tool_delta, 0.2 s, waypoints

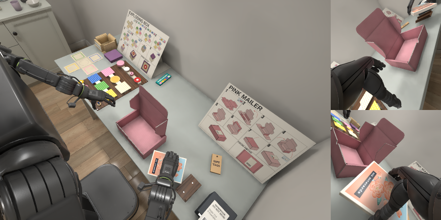R 47 745 222, 10 95 30, 25 -32 92, 81, tips 14 -23 96, 18 92 102, 4 91 105, -10 91 101, -23 87 86. L -276 731 514, 13 99 2, -98 13 -17, 81, tips 13 10 103, 18 -89 104, 4 -90 105, -10 -90 102, -23 -88 86. Base. Camera 858, 4 82 57, 100 -5 0

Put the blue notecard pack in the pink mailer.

R517501502508493523499t496503501i500492502m500489501r500493502l500500500 L500500500t499500501i500499500m500500501r500500500l500500500 B500500500
